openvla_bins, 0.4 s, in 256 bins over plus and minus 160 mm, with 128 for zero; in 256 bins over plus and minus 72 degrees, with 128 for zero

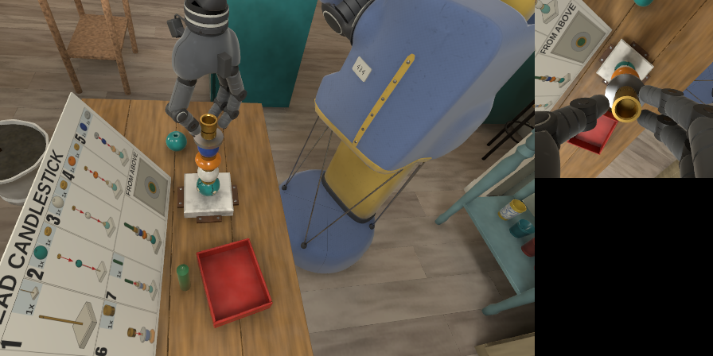R -112 -108 567, -15 60 79, 71 -48 51, 32, tips 0 -28 176, 15 26 178, -15 26 178. Camera 663, 16 -60 -79

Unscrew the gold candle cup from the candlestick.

127 127 129 117 173 187 53 128 128 128 128 128 128 128 128 128
